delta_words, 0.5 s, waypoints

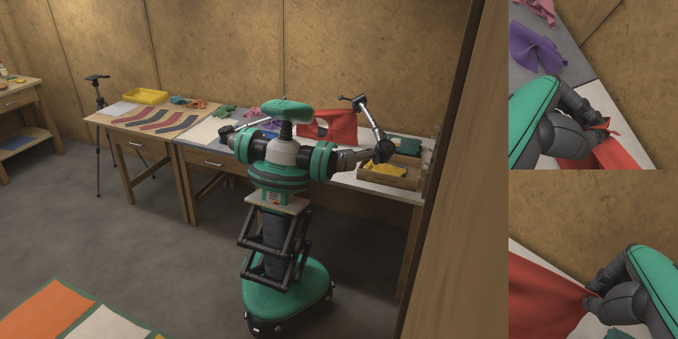R 543 902 2045, 2 91 41, 35 -39 85, 0, tips 14 44 124, 22 51 126, 3 47 125, -13 47 121, -27 49 109. L 223 968 2209, 86 28 42, 48 -23 -85, 0, tips 16 -41 124, 23 -52 126, 5 -50 126, -13 -47 121, -27 -49 109. Base. Camera 1164, -3 53 85, 100 5 0

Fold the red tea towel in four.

R left 10 down 12 near 19 tipnear 2 open 1t504529485i497481491m501491495l500500500 L left 10 down 13 near 19 tipaway 3 cw 6 tipleft 3 open 1t504471485i496521490m500508495l500500500 B500500500
